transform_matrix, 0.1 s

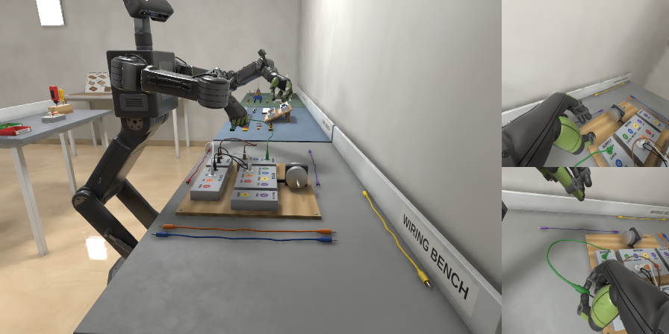R 381 28 140, -7 42 -90, 83 -48 -28, 1, tips 18 35 106, 19 55 108, 7 45 63, -10 43 56, -22 42 51. L 550 29 258, -18 -68 -71, -95 30 -5, 23, tips 15 -28 124, 24 -65 125, 6 -66 125, -10 -40 66, -22 -39 59. Base. Camera 521 -1252 407, -6 94 -33, 100 7 0
right matrix: 0.552 0.831 -0.068 0.381 0.771 -0.478 0.421 0.028 0.317 -0.285 -0.905 0.140; gripper: 0.001; thumb: 0.018 0.035 0.106; index: 0.019 0.055 0.108; middle: 0.007 0.045 0.063; ring: -0.010 0.043 0.056; little: -0.022 0.042 0.051
left matrix: -0.251 -0.951 -0.179 0.550 -0.667 0.304 -0.681 0.029 0.702 -0.051 -0.710 0.258; gripper: 0.023; thumb: 0.015 -0.028 0.124; index: 0.024 -0.065 0.125; middle: 0.006 -0.066 0.125; ring: -0.010 -0.040 0.066; little: -0.022 -0.039 0.059
base: 0.000 0.000 0.000

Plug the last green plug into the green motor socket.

right matrix: 0.478 0.871 -0.112 0.399 0.779 -0.362 0.512 0.006 0.405 -0.332 -0.852 0.158; gripper: 0.000; thumb: 0.018 0.043 0.101; index: 0.021 0.047 0.103; middle: 0.007 0.044 0.063; little: -0.021 0.042 0.051
left matrix: -0.252 -0.951 -0.179 0.530 -0.667 0.304 -0.680 0.005 0.702 -0.052 -0.711 0.264; index: 0.024 -0.066 0.126; ring: -0.010 -0.040 0.067
